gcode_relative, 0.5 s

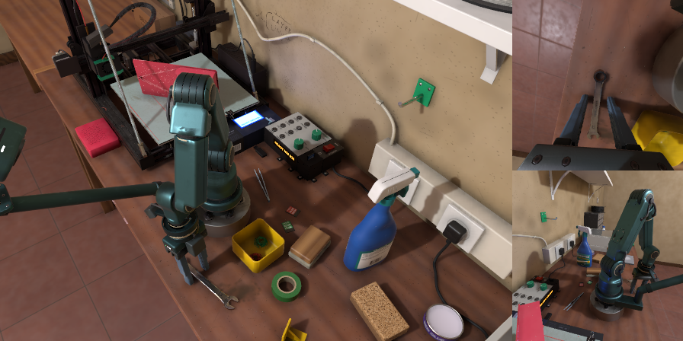R 115 -133 13, 13 3 -99, -24 97 0, 36. Camera 570 -304 821, -56 41 -72, 58 81 0

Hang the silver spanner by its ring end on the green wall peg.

G91 G1 X0.0 Y0.0 Z1.9 A0.0 B0.0 C-0.5 S0.0
